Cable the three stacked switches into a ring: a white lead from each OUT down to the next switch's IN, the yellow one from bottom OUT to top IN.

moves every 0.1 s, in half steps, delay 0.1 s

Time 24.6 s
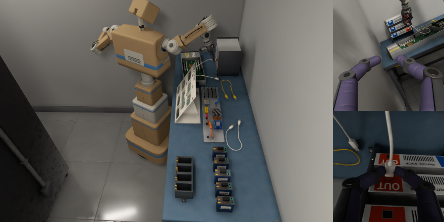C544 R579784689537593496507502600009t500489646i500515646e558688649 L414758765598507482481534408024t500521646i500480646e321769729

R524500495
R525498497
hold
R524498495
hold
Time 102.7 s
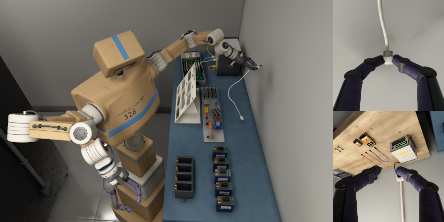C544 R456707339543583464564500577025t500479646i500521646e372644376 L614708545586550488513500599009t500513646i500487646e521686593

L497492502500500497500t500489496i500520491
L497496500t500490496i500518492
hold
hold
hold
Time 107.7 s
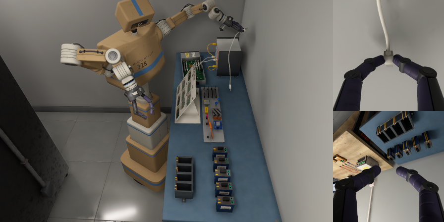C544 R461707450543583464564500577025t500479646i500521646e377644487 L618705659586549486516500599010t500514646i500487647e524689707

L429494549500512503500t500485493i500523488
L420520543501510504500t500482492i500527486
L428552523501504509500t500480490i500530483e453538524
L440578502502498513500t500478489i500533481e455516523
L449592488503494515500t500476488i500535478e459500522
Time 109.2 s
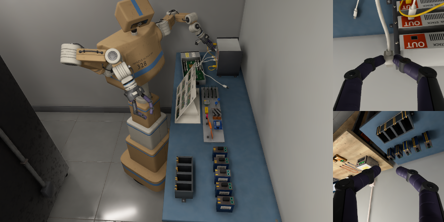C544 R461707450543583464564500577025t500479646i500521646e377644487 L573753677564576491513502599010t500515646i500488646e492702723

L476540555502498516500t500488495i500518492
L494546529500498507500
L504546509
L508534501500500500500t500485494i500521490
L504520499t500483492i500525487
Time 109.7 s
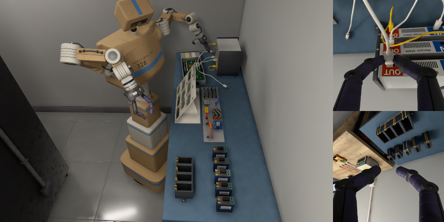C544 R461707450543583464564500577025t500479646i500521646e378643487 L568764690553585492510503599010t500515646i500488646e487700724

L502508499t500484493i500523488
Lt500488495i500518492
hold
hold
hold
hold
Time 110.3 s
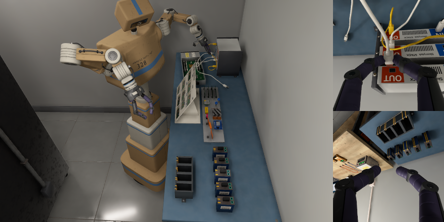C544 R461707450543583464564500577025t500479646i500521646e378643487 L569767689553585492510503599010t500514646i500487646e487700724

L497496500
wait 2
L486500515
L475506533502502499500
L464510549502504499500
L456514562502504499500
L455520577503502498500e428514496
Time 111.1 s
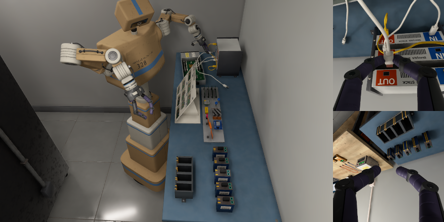C544 R461707450543583464564500577025t500479646i500521646e377643487 L565769695553584492512502599010t500514646i500487646e480701725

L458524588e435516493
L468530595502494499500e452514493
L482532595500490500500e476514495
L503534589500490500500
L526534573500492500500t500486494i500522489
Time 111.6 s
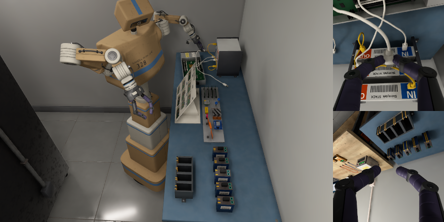C544 R461707450543583464564500577025t500479646i500521646e378643487 L557776719554584495509500600010t500514646i500487647e466704724

L551524532498498501500t500483493i500525487
L566512496500504503500t500481492i500528485
L564504486500504503500t500479490i500531482
L551502495t500477488i500534479
L534500505i500532482
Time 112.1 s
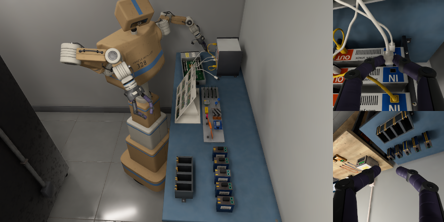C544 R461707451543583464564500577025t500479646i500521646e378643487 L570783726553585494509502600010t500514646i500488646e481706724

L519498509t500483493i500523489
L506496508t500488495i500517493
L500496503
hold
hold
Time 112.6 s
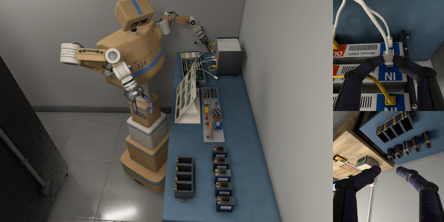C544 R461707451543583464564500577025t500479646i500521646e378643487 L575783728553585494509502600010t500514646i500487647e487705723

L504498499
L510498500500502500500
L510498500
L510496500
L510496500
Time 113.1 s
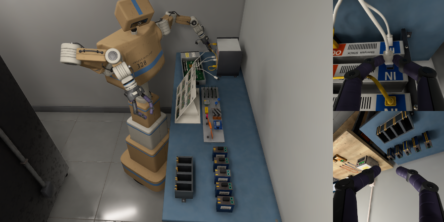C544 R461707450543583464564500577025t500479646i500521646e378643487 L577784728552585493510502600010t500514646i500487647e490705723

L509496499
L509496499
L509496499
hold
Lt500487494i500520491
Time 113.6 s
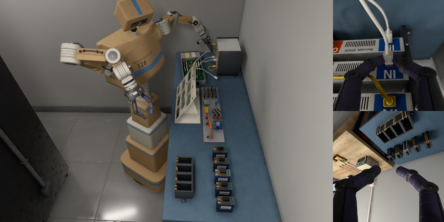C544 R461707450543583464564500577025t500479646i500521646e378643487 L580784728552585493510502600010t500514646i500487647e493705722

Lt500484493i500523489
Lt500482491i500526486
L502496499t500478489i500531483
L507496500t500476488i500534480
L513496498t500475487i500535479
L520494497
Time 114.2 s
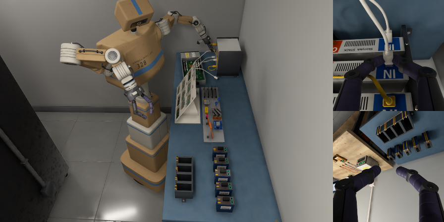C544 R461707450543583464564500577025t500479646i500521646e378643487 L581784728552585493509502600009t500513646i500487646e494705722

L523496498t500476487
L520496497
L522494496
L522496496
L523496498
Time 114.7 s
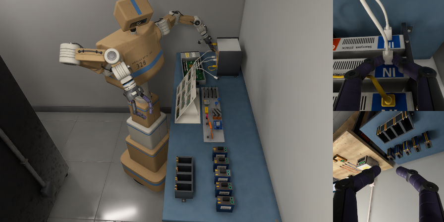C544 R460707450543583464564500577025t500479646i500521646e378643487 L583784728551585493509502600009t500513645i500487646e497704721

hold
hold
L509496499500500497500e496506501
L499496498499500498500t500481491i500529485e487508502
L497496500t500494497i500512494
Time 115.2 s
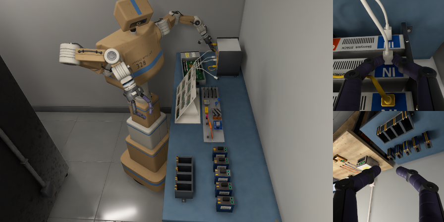C544 R460707450543583464564500577025t500479646i500521646e378643487 L583784728552585493509502600009t500513645i500487646e497704721

L497498500t500505500i500496499
L489498498t500507500i500493500
L479500498t500507501i500492501
L470502500i500493501
L470502500t500501500
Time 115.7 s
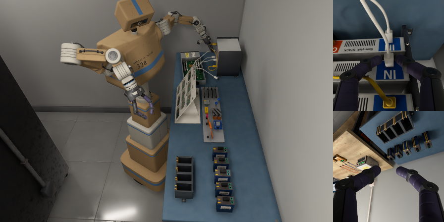C544 R461707450543583464564500576025t500479646i500521646e378643487 L580784727552585493509503600024t500521646i500480646e494705722

L480500500i500499500
Lt500499500i500502500
hold
hold
L493496500t500495500i500505500
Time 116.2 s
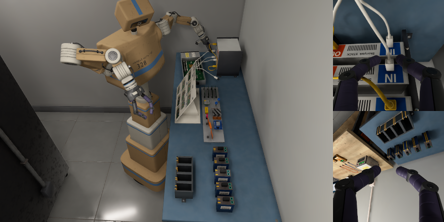C544 R461707450543583464564500577025t500479646i500521646e378643487 L577785728552585493509503600024t500521646i500479647e490706723

L491496501i500505500
L496496501t500494500i500505500
L502496499t500495500i500505500
Lt500495500i500505500
Lt500495500i500505500
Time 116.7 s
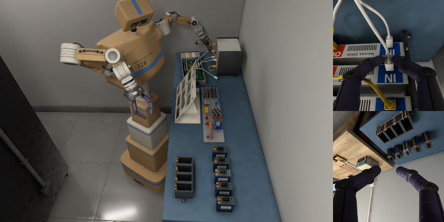C544 R461707450543583464564500577025t500479646i500521646e378643487 L577785728552585493510503600010t500513646i500486647e490706723

Lt500494500i500506500
Lt500494500i500506500
Lt500493499i500501499
Lt500493497i500509496
L499498498t500484492i500523489
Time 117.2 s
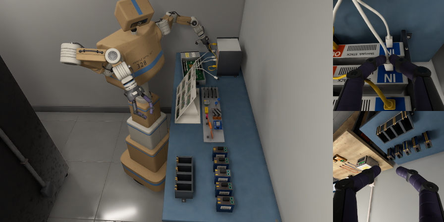C544 R461707451543583464564500577025t500479646i500521646e378643487 L577785728552585493509503600003t500508647i500489648e490706723

Lt500476486i500535480
Li500534480
Lt500474484i500537476
L502496499t500480489i500530483
L506496498t500483491i500525487
L512496499t500481490i500528485
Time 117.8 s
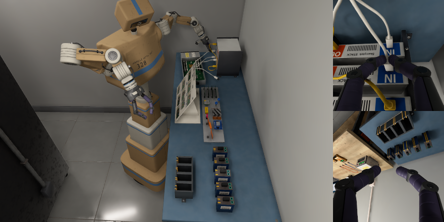C544 R461707451543583464564500577025t500479646i500521646e378643487 L577785728552585493510503600001t500507647i500490647e490706723

L518496497t500479488i500531482
L520496497t500477486i500535479
L523496498t500475485i500537477
L523496498
L525496497
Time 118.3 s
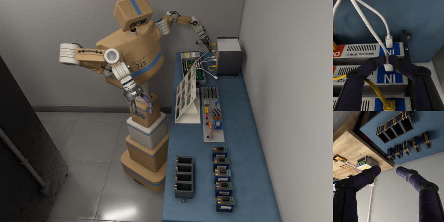C544 R460707450543583464564500577025t500479646i500521646e378643487 L578785728551586493509503600001t500507646i500490647e493705722

hold
hold
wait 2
L521496495
L522496496
hold
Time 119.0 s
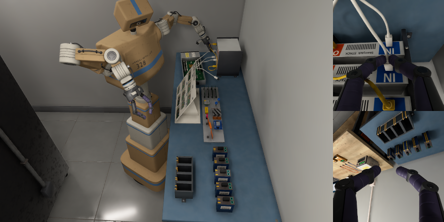C544 R460707451543583464564500577025t500479646i500521646e378643487 L579785728551586493509503600001t500507646i500490647e494705722

L524496495
hold
hold
L509498496
L498498497
L496498498
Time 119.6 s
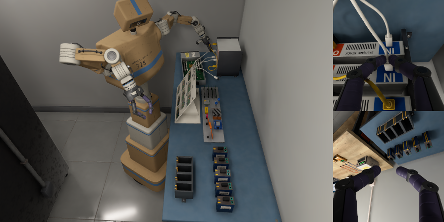C544 R461707450543583464564500577025t500479646i500521646e378643487 L578785728551585493509503600001t500507646i500490647e493705722

L495498496
hold
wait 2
L498498497t500483490i500527485
Lt500500497i500506495
L496496498t500512499i500491499
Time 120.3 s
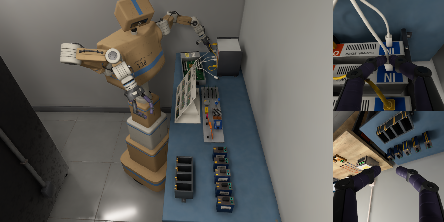C544 R461707451543583464564500577025t500479646i500521646e378643487 L578785728552585493510503600001t500508646i500490647e491705723

L480488500t500513500i500488500
L461478501t500512501i500487502e460500507
L444466501t500504501i500494501e444494508
L436458494e433490507
L440452462500504497500t500499500e428494503
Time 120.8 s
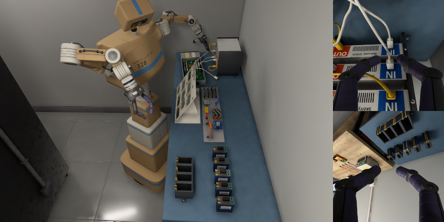C544 R461707451543583464564500576025t500479646i500521646e377643487 L570780728552585493509502600026t500522646i500479647e484705724

L450452428501506492500i500501500
L466462403502508489500
L483476391500510490500
L496496389499510496500e508514497
L505512388500510500500e534516500
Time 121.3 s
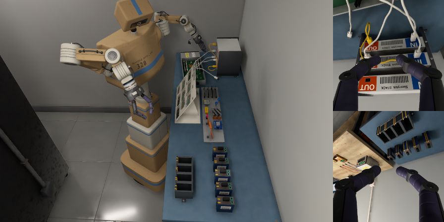C544 R461707450543583464564500576025t500479646i500521646e378643487 L561771706557582491515500599025t500521646i500480647e468705724

L513524392501510504500e563512501
L518534395500508507500e583512499
L523546399500508507500
L530554409500508507500
L535562432499506506500e608488478
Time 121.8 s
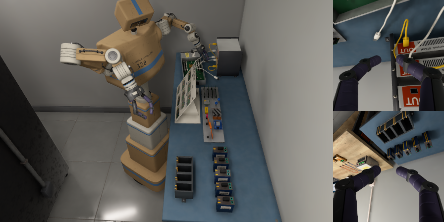C544 R461707450543583464564500577025t500479646i500521646e378643487 L565781678553584488523500597025t500521646i500480647e486708723

L537566456500502503500e610466471
L534562475500500503500e609454463
L531554485
L523536491
L514526492500502500500
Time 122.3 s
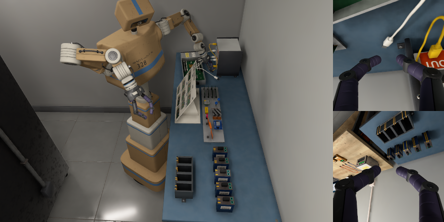C544 R461707450543583464564500577025t500479646i500521646e377643487 L575798668550586488524500597025t500521646i500480647e515700714

L504512495
L499502498
L497496500500500500500
hold
hold
L508518501501502502500
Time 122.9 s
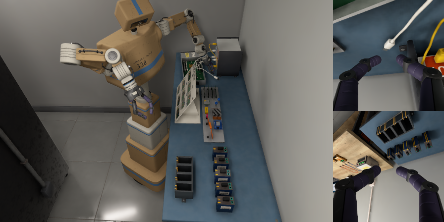C544 R461707450543583464564500576025t500479646i500521646e377643487 L576800667549586488524500597025t500521646i500480647e522698709

L518538501501504504500
L522548499501504504500e544516455
L519548499500504503500e533524464
L512538499e525524470
L509520499e518516477
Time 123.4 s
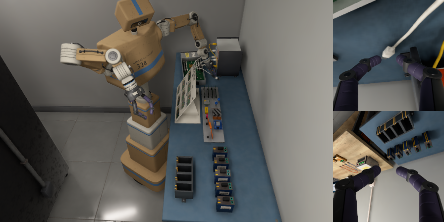C544 R461707450543583464564500577025t500479646i500521646e377643487 L580811667546588487527500596025t500521646i500480647e530700701

L503508500e507508490
hold
hold
L497500500t500495500i500505500
L497504500
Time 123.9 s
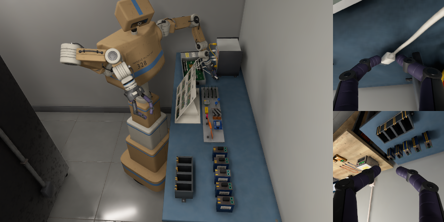C544 R461707450543583464564500577025t500479646i500521646e377643487 L582814667546587486528500596025t500521646i500480647e532702698

Lt500495500i500505500
Lt500495500i500505500
Lt500495498i500508497
L497496500t500486494i500521490e497506502
L499494498t500478488i500533481e491502509
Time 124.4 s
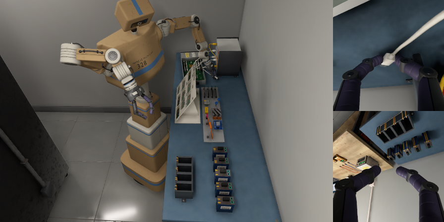C544 R461707450543583464564500577025t500479646i500521646e377643487 L582815667546587486528500596015t500516647i500484647e533703698

L498490501t500478488i500534480
L494482502t500478489
L490474500
L484462502
L479448505
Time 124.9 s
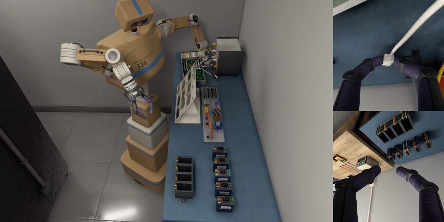C544 R461707450543583464564500577025t500479646i500521646e377643487 L581812667547587486528500596010t500513645i500486646e530702701

L470434507500498493500
L463426507499496488500
L465432506498494487500
L468440506496494488500e449482535
L474454504497496490500e464482522
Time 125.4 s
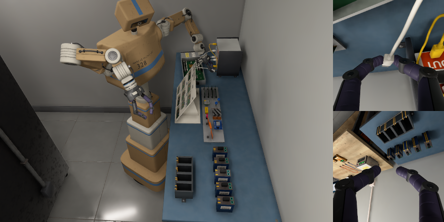C544 R461707450543583464564500576025t500479646i500521646e377643487 L574796669552584487525499597010t500513645i500486646e516696713

L481468504498498494500
L490484500499498496500
hold
L497498500500500500500
hold
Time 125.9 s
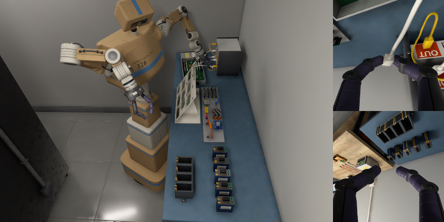C544 R461707450543583464564500577025t500479646i500521646e378643487 L570789669557581487523499597010t500513645i500486646e510694717

L498496501
L497494502
L493480508499498498500
L488464514499496496500
L485448521500494493500
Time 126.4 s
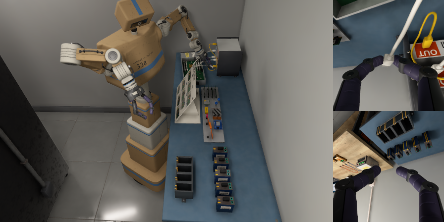C544 R461707450543583464564500577025t500479646i500521646e377643487 L570787670557581487522500598010t500513645i500486646e509693718

L483436527499492491500
L480424534497490490500e420478523
L480420537497488490500
L486426542494480492500
L493436545492474496500
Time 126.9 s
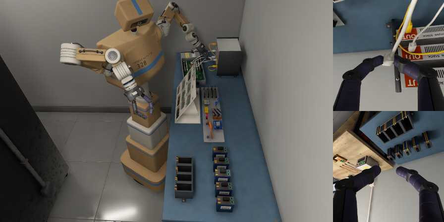C544 R461707450543583464564500576025t500479646i500521646e377643487 L566770678565576491514500599010t500513645i500486646e491687724

L500450544490470500500
L506466542491470501500
L512492536494474502500
L514518527496484501500i500534480
L515534514497492500500
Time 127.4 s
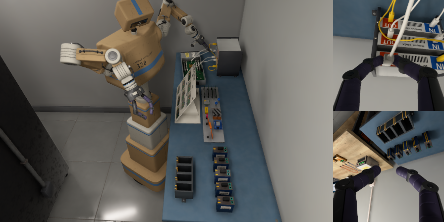C544 R461707450543583464564500577025t500479646i500521646e378643487 L567760689566575502489507599010t500513645i500486646e486681724

L514538505
L507530500
L503518500
L500508500
hold
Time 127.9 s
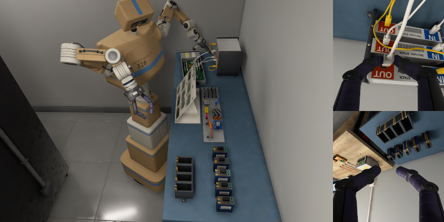C544 R461707450543583464564500577025t500479646i500521646e378643487 L571768691566575503486508599010t500513645i500486646e490685723

hold
hold
L512496496501498502500
L524496495
L525498497
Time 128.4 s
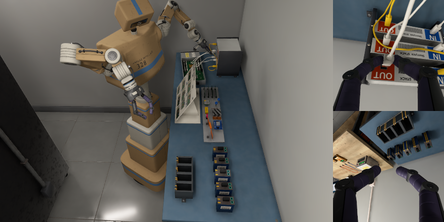C544 R461707450543583464564500576025t500479646i500521646e378643487 L573769690566575504485508599010t500513645i500486646e492685723

L517498500
L510496500
L507496500
L507496500
L509496499
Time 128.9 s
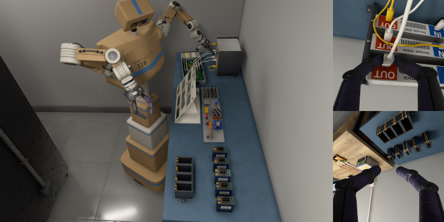C544 R461707450543583464564500577025t500479646i500521646e377643487 L577769690565576504485508599010t500513645i500486646e497686722

hold
hold
L500498500
hold
hold
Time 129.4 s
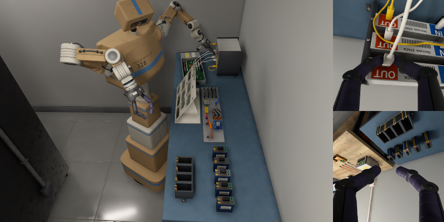C544 R461707450543583464564500577025t500479646i500521646e378643487 L578769690565576504485507599010t500513645i500486646e498686722

L507496500
L512496499
L516496498
L517498500
L519496499
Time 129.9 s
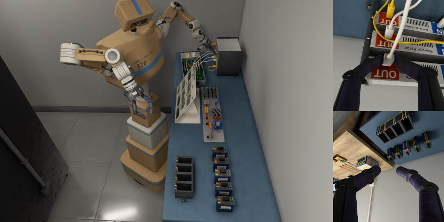C544 R461707450543583464564500577025t500479646i500521646e378643487 L580769690565576504485507599010t500513645i500486646e499687721

L519496499
L519496499
L520496500
hold
L516498498
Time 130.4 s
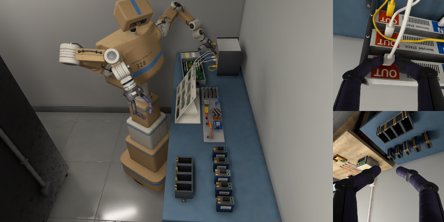C544 R460707450543583464564500577025t500479646i500521646e378643487 L581769690565576504485507599010t500513645i500486645e501687721

hold
hold
hold
hold
hold
L504496499
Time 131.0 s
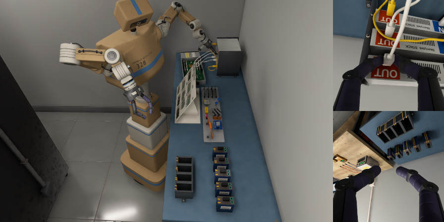C544 R461707450543583464564500577025t500479646i500521646e378643487 L581769690565576504485507599010t500513645i500486645e501687721

L498496501e491506504
L497498500
L496498501
hold
hold
